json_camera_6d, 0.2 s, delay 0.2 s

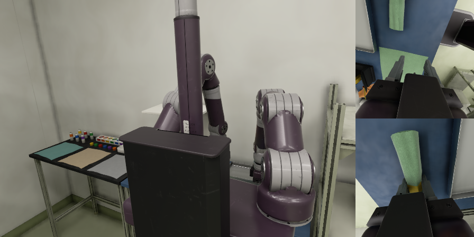R 372 333 1054, 6 96 28, 52 -27 81, 35. L 187 246 1044, 9 94 32, -50 32 -80, 53. Base. Camera 1480, -6 -96 -27
{"right": {"position": [0.372, 0.333, 1.054], "rotation": [-0.852, -0.099, 0.514, 0.520, -0.273, 0.809], "gripper": 0.035}, "left": {"position": [0.187, 0.246, 1.044], "rotation": [0.859, 0.088, -0.504, -0.504, 0.317, -0.804], "gripper": 0.053}, "base": [0.000, 0.000, 0.000]}

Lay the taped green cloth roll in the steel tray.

{"right": {"position": [0.371, 0.315, 1.051], "rotation": [-0.857, -0.094, 0.508, 0.512, -0.281, 0.812], "gripper": 0.030}, "left": {"position": [0.187, 0.246, 1.044], "rotation": [0.859, 0.088, -0.504, -0.504, 0.318, -0.803], "gripper": 0.053}, "base": [0.000, 0.000, 0.000]}
